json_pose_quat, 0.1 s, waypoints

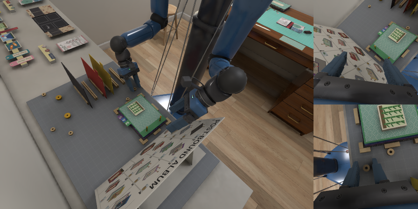R 334 -52 36, 0 50 -87, 100 0 0, 34. L 399 254 198, 56 -32 -76, -76 -56 -32, 94. Base. Camera 651 390 670, -43 -37 -82, -74 67 8
{"right": {"position": [0.334, -0.052, 0.036], "rotation": [0.183, -0.681, -0.685, -0.182], "gripper": 0.034}, "left": {"position": [0.399, 0.254, 0.198], "rotation": [0.000, 0.814, -0.469, 0.344], "gripper": 0.094}, "base": [0.000, 0.000, 0.000]}

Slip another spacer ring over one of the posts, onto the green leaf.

{"right": {"position": [0.333, -0.053, 0.030], "rotation": [0.182, -0.682, -0.685, -0.182]}, "left": {"position": [0.399, 0.253, 0.198]}, "base": [0.000, 0.000, 0.001]}
